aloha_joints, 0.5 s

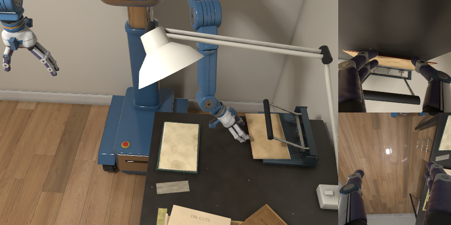R joints 136 0 59 0 -75 -90, 662 -226 449, 1 0 -100, 0 100 0, 126, tips 0 -75 146, 12 74 147, -12 74 147. L joints 91 14 76 90 43 -103, 513 494 34, 1 70 -71, -99 -9 -9, 69, tips 0 44 146, 12 -42 147, -12 -43 146. Torso joints 828. Camera 1455 260 1143, -68 -5 -73, -7 100 0
[1.596, 0.248, 1.328, 1.575, 0.749, -1.798, 0.55, 0.000, 0.044, 0.146, 0.012, -0.042, 0.147, -0.012, -0.043, 0.146, 2.370, 0.000, 1.034, -0.001, -1.310, -1.571, 1.00, 0.000, -0.075, 0.146, 0.012, 0.074, 0.147, -0.012, 0.074, 0.147, 0.828]

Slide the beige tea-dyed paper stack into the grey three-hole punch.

[1.565, 0.356, 1.238, 1.529, 0.715, -1.883, 0.55, 0.000, 0.044, 0.145, 0.012, -0.043, 0.146, -0.012, -0.043, 0.146, 2.367, 0.001, 1.032, -0.001, -1.313, -1.571, 1.00, 0.000, -0.075, 0.146, 0.012, 0.074, 0.147, -0.012, 0.074, 0.147, 0.828]
